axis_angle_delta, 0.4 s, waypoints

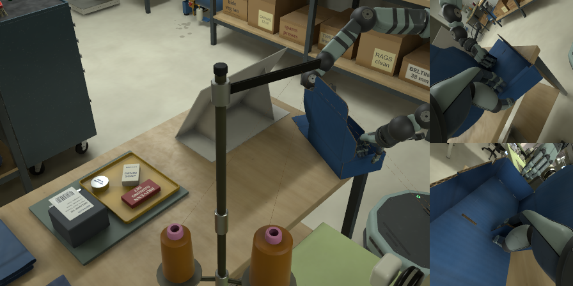R 569 -101 833, -6 2 -100, 12 99 1, 0, tips 12 33 103, 17 42 103, 3 44 103, -11 46 101. L 537 130 905, 1 0 -100, -10 99 0, 27, tips 13 -21 104, 18 -63 107, 3 -59 106, -11 -58 102. Base. Camera 1305 1030 1808, -23 -76 -61, -96 30 -1

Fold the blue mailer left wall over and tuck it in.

right position: -0.4 -0.4 -2.3; rotation: -0.47 0.88 0.06 1.5; thumb: 0.5 2.9 -1.7; index: -0.1 -1.5 -0.8; middle: 0.1 -0.6 -0.3; ring: 0.0 -0.3 -0.1
left position: 0.6 -1.6 -0.8; rotation: 0.90 0.36 -0.25 2.7; gripper: 2.6; thumb: 0.0 0.1 0.0; index: 0.0 0.4 -0.1; middle: 0.0 0.0 0.0; ring: 0.0 -0.1 0.0
